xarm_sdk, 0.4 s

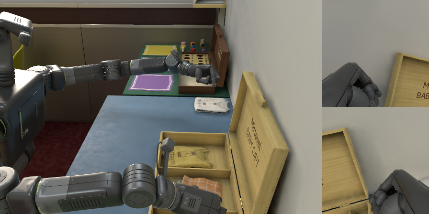R 749 -365 995, 38 63 -68, 88 -47 5, 0, tips 21 45 80, 17 48 125, 6 43 75, -10 40 66, -23 39 60. L 781 239 1041, 38 -81 -45, -90 -20 -40, 0, tips 21 -44 80, 17 -48 124, 6 -43 74, -10 -40 66, -22 -38 60. Base. Camera 671 -940 1561, -8 88 -47, 100 8 -1
right.set_servo_cartesian([749.1, -364.5, 995.2, 176.0, -47.2, 64.6])
right.set_gripper_position(0)
right.move_thumb(21.4, 44.5, 80.0)
right.move_index(17.2, 47.9, 124.5)
right.move_middle(6.2, 43.5, 74.6)
right.move_ring(-10.1, 40.2, 65.9)
right.move_little(-22.5, 39.0, 59.6)
left.set_servo_cartesian([781.0, 239.3, 1041.4, -138.6, -53.2, -112.5])
left.set_gripper_position(0)
left.move_thumb(20.6, -44.0, 80.2)
left.move_index(17.2, -47.5, 124.4)
left.move_middle(5.9, -43.4, 74.4)
left.move_ring(-10.0, -40.1, 66.4)
left.move_little(-22.3, -38.5, 59.8)
base.move(0.0, 0.0, 0.0)

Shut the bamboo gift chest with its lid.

right.set_servo_cartesian([773.3, -366.7, 1010.2, 174.6, -62.3, 57.9])
right.move_thumb(21.3, 44.5, 80.0)
right.move_index(17.0, 47.8, 124.5)
right.move_middle(6.2, 43.5, 74.5)
right.move_ring(-10.1, 40.2, 65.8)
right.move_little(-22.0, 38.2, 59.6)
left.set_servo_cartesian([800.6, 224.3, 1043.1, -135.1, -60.0, -108.3])
left.move_thumb(20.6, -44.1, 79.8)
left.move_index(17.5, -47.2, 124.5)
left.move_middle(6.7, -43.1, 74.4)
left.move_ring(-10.0, -39.9, 66.6)
left.move_little(-21.7, -38.6, 59.5)
